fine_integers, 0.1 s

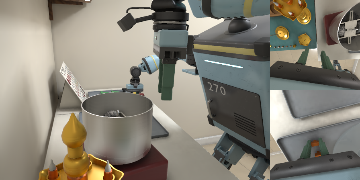R 220 -657 807, 2 1 -100, 100 -10 1, 26. L 493 178 1147, 0 0 -100, -37 -93 0, 40. Base. Camera 699 511 1261, -37 -89 -28, -93 38 2
21963,-65686,80698,23230,21099,284,2582,49324,17780,114697,30826,-5983,53,4037,0,0,0

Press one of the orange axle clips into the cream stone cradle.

21963,-65687,80696,23228,21098,284,0,49320,17776,114695,30825,-5982,51,4037,4,-9,0
